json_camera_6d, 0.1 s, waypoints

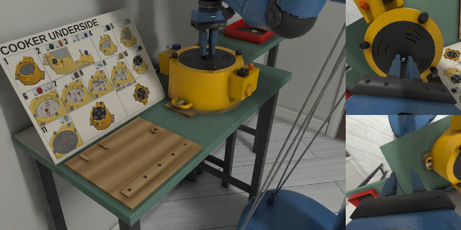R 314 -313 1108, 0 84 54, -75 36 -56, 38. L 105 -199 1001, 0 84 54, -95 18 -27, 19. Base. Camera 520, 0 -84 -54
{"right": {"position": [0.314, -0.313, 1.108], "rotation": [0.661, 0.405, -0.631, -0.750, 0.358, -0.556], "gripper": 0.038}, "left": {"position": [0.105, -0.199, 1.001], "rotation": [0.323, 0.508, -0.798, -0.946, 0.177, -0.271], "gripper": 0.019}, "base": [0.000, 0.000, 0.000]}

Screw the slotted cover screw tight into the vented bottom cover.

{"right": {"position": [0.313, -0.313, 1.108], "rotation": [0.663, 0.405, -0.630, -0.749, 0.361, -0.556], "gripper": 0.038}, "left": {"position": [0.105, -0.199, 1.000], "rotation": [0.724, 0.368, -0.583, -0.690, 0.393, -0.609], "gripper": 0.019}, "base": [0.000, 0.000, 0.000]}
